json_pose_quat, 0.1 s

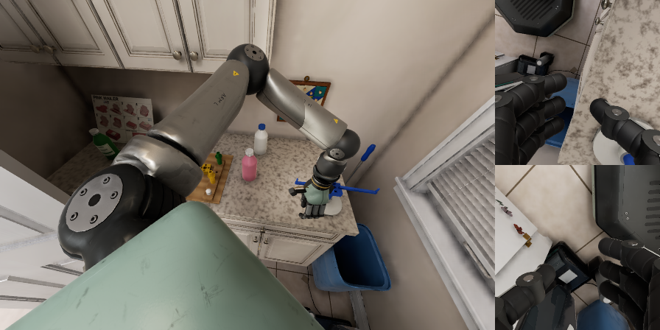R 57 -330 557, -1 0 -100, 0 100 0, 40, tips 0 -30 145, 23 28 146, 0 28 146, -23 28 146. L 465 100 1094, -10 -1 -99, 65 75 -8, 22, tips 0 21 145, 23 -19 147, 0 -19 146, -23 -19 146. Base. Head 45 48. Camera 100 48 1665, 48 47 -74, 70 -71 0
{"right": {"position": [0.057, -0.330, 0.557], "rotation": [0.004, 0.001, -1.000, 0.000], "gripper": 0.040, "thumb": [0.000, -0.030, 0.145], "index": [0.023, 0.028, 0.146], "middle": [0.000, 0.028, 0.146], "ring": [-0.023, 0.028, 0.146]}, "left": {"position": [0.465, 0.100, 1.094], "rotation": [0.047, -0.350, -0.935, 0.024], "gripper": 0.022, "thumb": [0.000, 0.021, 0.145], "index": [0.023, -0.019, 0.147], "middle": [0.000, -0.019, 0.146], "ring": [-0.023, -0.019, 0.146]}, "base": [0.000, 0.000, 0.000], "head": [0.780, 0.838]}

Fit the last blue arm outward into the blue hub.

{"right": {"position": [0.060, -0.327, 0.558], "rotation": [0.005, 0.001, -1.000, 0.001]}, "left": {"position": [0.469, 0.104, 1.091], "rotation": [0.048, -0.349, -0.935, 0.026], "middle": [0.000, -0.018, 0.146]}, "base": [-0.002, -0.002, 0.006], "head": [0.778, 0.838]}
